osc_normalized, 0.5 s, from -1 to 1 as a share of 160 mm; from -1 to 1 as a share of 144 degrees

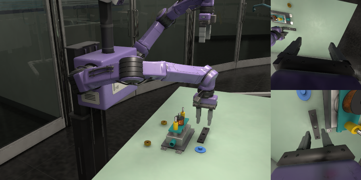R 562 -33 74, 1 1 -100, -100 -4 -1, 38. L 475 242 393, 0 0 -100, 0 100 0, 94. Base. Camera 793 -1079 609, -45 82 -35, 88 47 -3

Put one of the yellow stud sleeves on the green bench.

[-0.367, -0.093, 0.388, 0.000, 0.000, 0.000, 0.20, 0.000, 0.000, 0.000, 0.000, 0.000, 0.000, -1.00, 0.000, 0.000, 0.000]
